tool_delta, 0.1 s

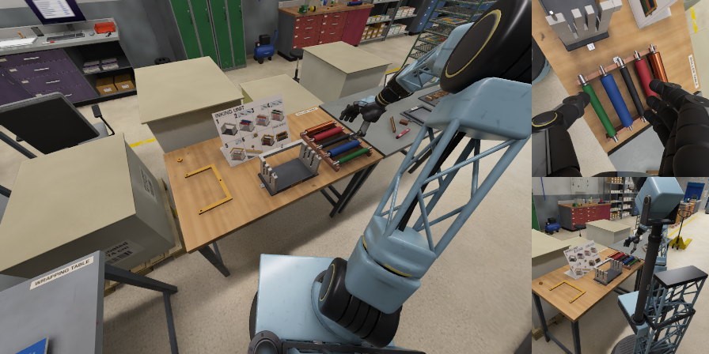R 417 542 740, -29 91 28, 0 -29 96, 97, tips 0 -64 176, 30 56 178, 0 56 178, -30 56 178. Base. Head 3 52. Camera 769, 0 79 62, 100 0 0

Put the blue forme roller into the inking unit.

R472506539510487473487t500510500i500496500m500496500r500496500 B500500500
